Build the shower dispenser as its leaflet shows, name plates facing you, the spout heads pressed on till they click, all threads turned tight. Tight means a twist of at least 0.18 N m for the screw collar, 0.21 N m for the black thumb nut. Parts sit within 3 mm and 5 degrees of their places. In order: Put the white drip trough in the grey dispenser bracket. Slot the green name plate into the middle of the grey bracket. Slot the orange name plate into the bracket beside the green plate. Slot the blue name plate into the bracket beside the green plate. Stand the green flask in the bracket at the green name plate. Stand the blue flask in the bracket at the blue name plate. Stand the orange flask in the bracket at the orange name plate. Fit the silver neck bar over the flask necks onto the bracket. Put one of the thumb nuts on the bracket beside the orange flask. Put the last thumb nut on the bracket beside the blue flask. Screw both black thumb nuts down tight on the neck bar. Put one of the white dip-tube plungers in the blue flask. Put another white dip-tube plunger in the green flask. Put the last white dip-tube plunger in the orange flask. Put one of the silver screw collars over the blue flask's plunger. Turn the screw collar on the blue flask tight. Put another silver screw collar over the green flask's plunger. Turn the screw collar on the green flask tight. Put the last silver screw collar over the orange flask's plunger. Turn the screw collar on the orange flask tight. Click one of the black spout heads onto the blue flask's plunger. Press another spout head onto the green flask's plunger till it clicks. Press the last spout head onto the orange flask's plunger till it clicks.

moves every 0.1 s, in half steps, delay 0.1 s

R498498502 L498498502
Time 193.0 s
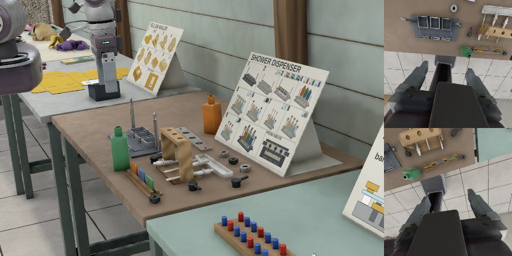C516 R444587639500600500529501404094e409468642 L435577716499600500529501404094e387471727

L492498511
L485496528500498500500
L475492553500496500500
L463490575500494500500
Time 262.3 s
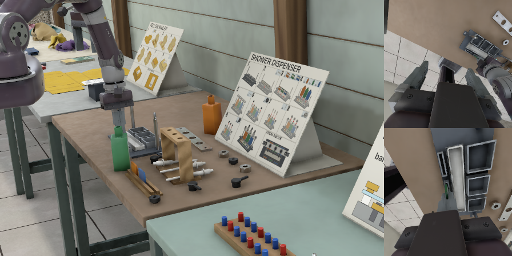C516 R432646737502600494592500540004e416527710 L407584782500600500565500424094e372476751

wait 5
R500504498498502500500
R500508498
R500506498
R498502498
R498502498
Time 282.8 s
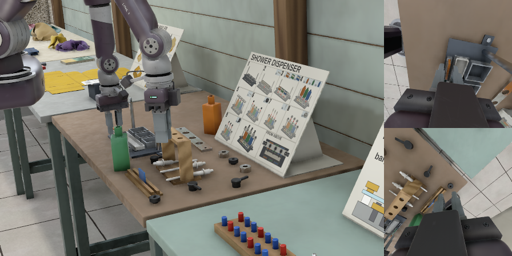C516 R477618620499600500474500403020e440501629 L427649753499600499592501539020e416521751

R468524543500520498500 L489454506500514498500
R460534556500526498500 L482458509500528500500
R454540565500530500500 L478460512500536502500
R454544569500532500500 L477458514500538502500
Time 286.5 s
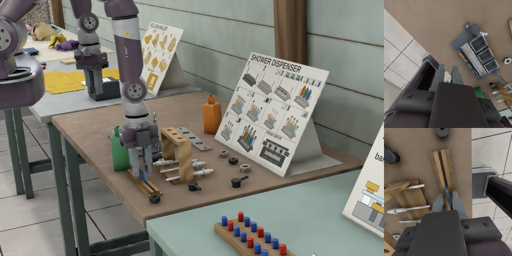C516 R457650651499600500408499461024e447523650 L413617761499600500589501455020e394493753

hold
R498498500500500498476
hold
hold
hold
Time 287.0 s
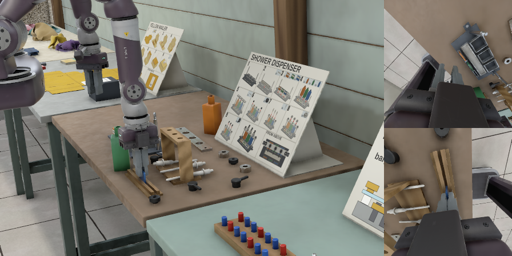C516 R457650651500600500408500461004e447523650 L413617761499600500589501455020e394493753

hold
hold
R498482500500498500500
R498464500500494500500
R498458500500482500500e480464499 Le502500500
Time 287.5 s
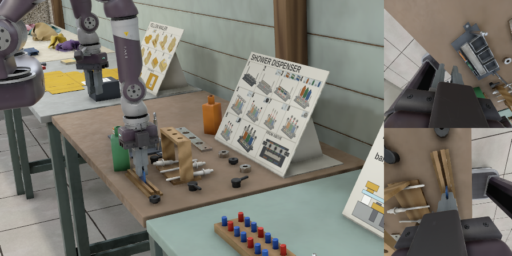C516 R457648651500600500408500460004e446520650 L413617761499600500589501455020e394493753

R498460502500470502500
R498460500500464502500
R500460500500462500500
R498460502500462500500
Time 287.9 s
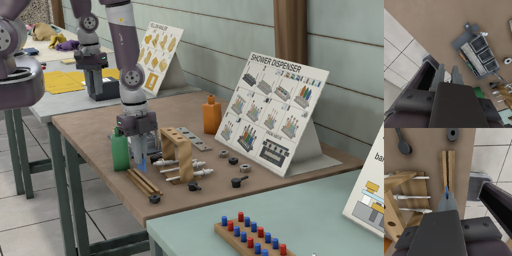C516 R457639651500600500419499441004e442512649 L413617761499600500589501455020e394493753

R497460506500462502500
R498462510500462502500
R500462514500462500500
R499466520502462500500
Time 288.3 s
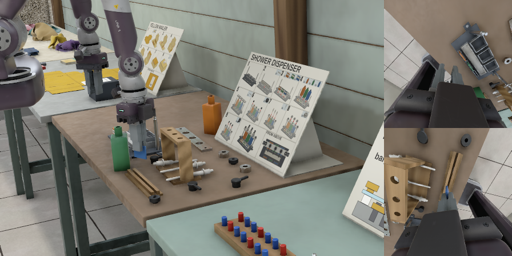C516 R457631653499600500440499420004e437505651 L413617761499600500589501455020e394493753

R498472526502464500500
R499478532500462500500
R500486536500462500500
R500494538500462500500
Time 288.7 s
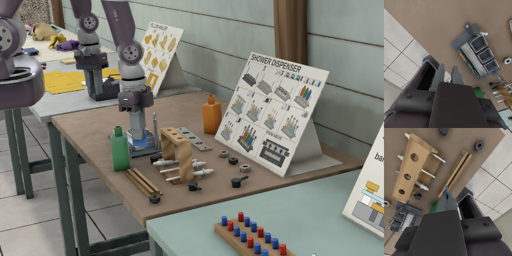C516 R457625659500600500464500407004e435502655 L413617761499600500589501455020e394493753

R500500538500462500500
R500504538502462500500
R499508540502462500500 L498498500
R500510538502462500500
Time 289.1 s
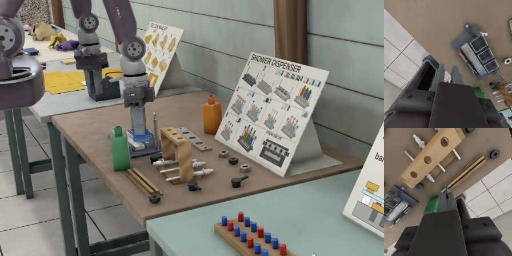C516 R457626667499600500492500400004e435503661 L413617761499600500589501455020e394493753

R500508538500462500500
R498508538500462500500
R496510538502462500500
R496510538502464498500
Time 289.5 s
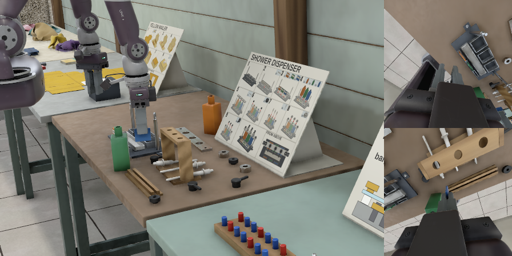C516 R457628676499600499521500402004e435506667 L413617761499600500589501455020e394493753

R494510537500464498500
R492510537500462500500
R492508537502462500500
R492510537502462500500
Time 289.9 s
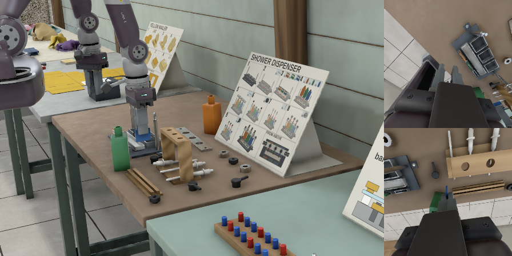C516 R456631684499600499547500412004e434508673 L413617761499600500589501455020e394493753

R492510537502462500500
R490510537500462500500
R488508536500462500500
R488508536502462500500
